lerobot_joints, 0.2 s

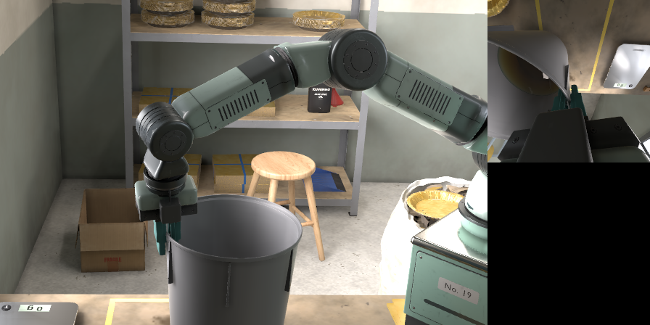R joints -49 55 16 60 -25 71 -80, 375 463 243, 12 -14 -98, 54 84 -6, 12. Camera -478 1250 865, 61 -70 -38, -74 -67 4
{"j1.pos": -48.9, "j2.pos": 55.3, "j3.pos": 16.1, "j4.pos": 60.0, "j5.pos": -25.0, "j6.pos": 71.1, "j7.pos": -79.9, "grip.pos": 12}

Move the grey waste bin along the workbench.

{"j1.pos": -49.4, "j2.pos": 58.0, "j3.pos": 15.9, "j4.pos": 55.5, "j5.pos": -24.7, "j6.pos": 73.9, "j7.pos": -80.1, "grip.pos": 0}
